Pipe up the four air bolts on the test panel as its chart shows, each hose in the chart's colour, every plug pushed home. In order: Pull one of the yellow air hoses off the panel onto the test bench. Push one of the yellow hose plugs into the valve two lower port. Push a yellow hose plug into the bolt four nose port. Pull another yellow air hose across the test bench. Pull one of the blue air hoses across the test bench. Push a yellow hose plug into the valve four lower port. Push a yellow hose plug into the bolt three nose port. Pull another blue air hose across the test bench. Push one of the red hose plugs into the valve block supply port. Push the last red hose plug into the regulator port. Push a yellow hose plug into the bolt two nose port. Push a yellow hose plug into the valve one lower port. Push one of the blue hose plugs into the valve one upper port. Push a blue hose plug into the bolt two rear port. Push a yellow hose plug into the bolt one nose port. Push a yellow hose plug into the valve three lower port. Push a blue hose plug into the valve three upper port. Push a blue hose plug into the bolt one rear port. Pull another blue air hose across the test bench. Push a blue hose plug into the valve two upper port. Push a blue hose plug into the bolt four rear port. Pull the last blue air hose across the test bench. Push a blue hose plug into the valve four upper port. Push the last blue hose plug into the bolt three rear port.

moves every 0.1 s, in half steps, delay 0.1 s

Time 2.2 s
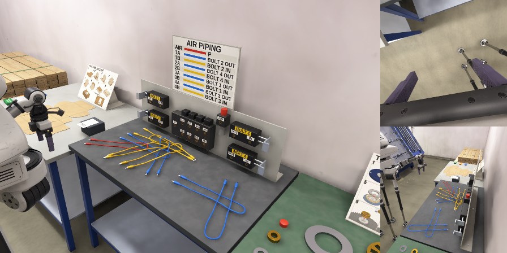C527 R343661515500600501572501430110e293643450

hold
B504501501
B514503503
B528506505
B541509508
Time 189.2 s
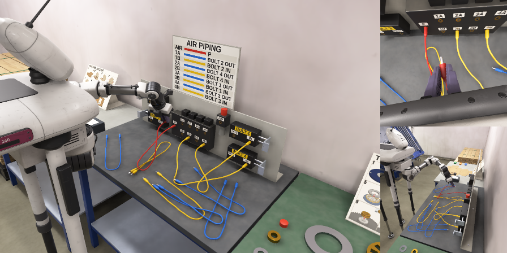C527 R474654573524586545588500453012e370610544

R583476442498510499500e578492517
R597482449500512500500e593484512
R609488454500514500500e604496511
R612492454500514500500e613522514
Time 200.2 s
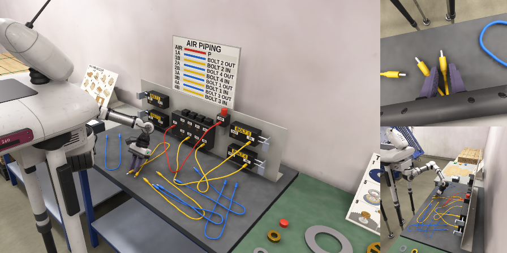C527 R433707536471587460420501560023e364628546

R500444503e498464493
R500440503e497466492
R502454501e498474493
R500474500e498488496
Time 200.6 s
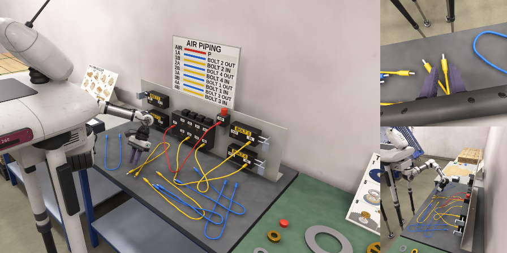C527 R433697536471587460420500560023e364623545

R500490500
hold
R500500500
hold
R500506500499500502503
R498516499499502502500
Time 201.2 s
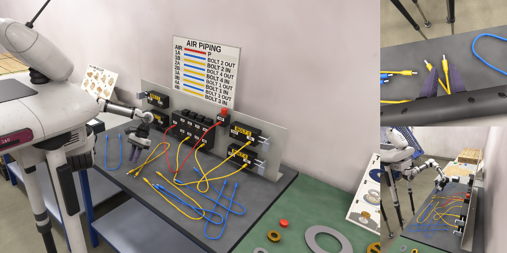C527 R433695536471587460420501560023e363621544

R498532499502506501500
R498548496502510501500e511522509
R497550492500508500500e509522508
R494542492500504500500e506520505
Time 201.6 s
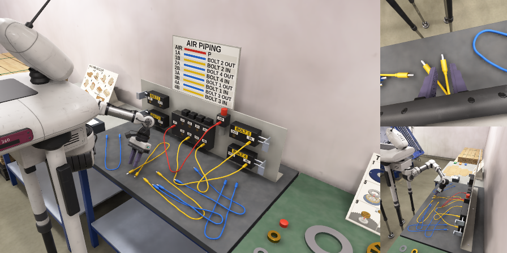C527 R432701536468587461423500564026e365625546

R491530492500502500500e499512502
R494520492e497510500
R495512496
hold
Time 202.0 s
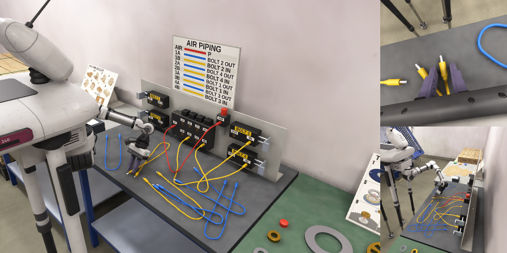C527 R431708534467586462424500565026e365628547

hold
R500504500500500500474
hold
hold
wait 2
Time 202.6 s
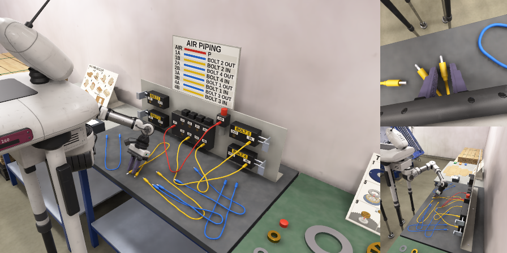C527 R431708534467586462424500565022e365628547

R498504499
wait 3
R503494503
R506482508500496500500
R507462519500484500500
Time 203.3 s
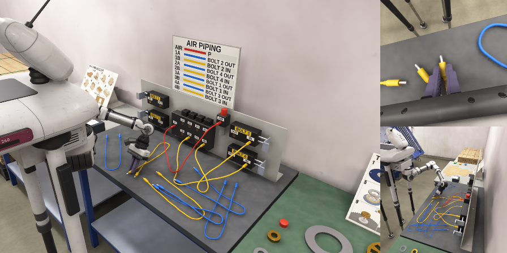C527 R431708534467586462424500565011e365628547

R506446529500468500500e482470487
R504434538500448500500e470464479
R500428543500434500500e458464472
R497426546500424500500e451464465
